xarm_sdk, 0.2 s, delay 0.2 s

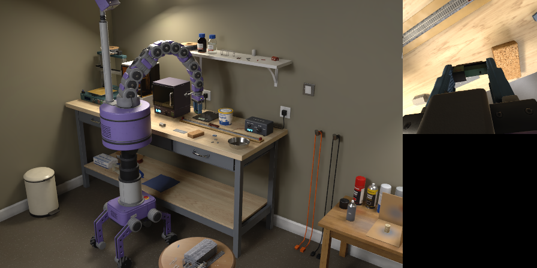R 520 -168 1012, 1 1 -100, -19 -98 -1, 50. Base. Camera -1594 -2444 2040, 64 68 -36, 73 -69 -1
arm.set_servo_cartesian([520.2, -168.3, 1011.5, -179.4, -0.5, -10.7])
arm.set_gripper_position(452)
base.move(0.0, 0.0, 0.0)

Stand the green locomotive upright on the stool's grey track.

arm.set_servo_cartesian([494.9, -228.7, 1034.6, -179.9, -0.1, -17.7])
arm.set_gripper_position(362)
